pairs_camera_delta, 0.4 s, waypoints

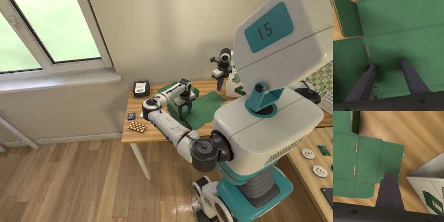R 367 -156 1165, 10 65 75, 84 -46 30, 0. L 128 22 1147, 9 67 74, 85 -44 30, 58. Base. Camera 1648, -9 -67 -74

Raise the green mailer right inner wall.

R: position x=+73 y=+20 z=+1 rotation rx=-0.6 ry=+0.4 rz=-0.2 grip=+1 | L: position x=+1 y=+9 z=+10 rotation rx=-0.1 ry=+0.1 rz=+0.0 grip=+1 | base forward=+0 left=+0 turn_left=+0.0
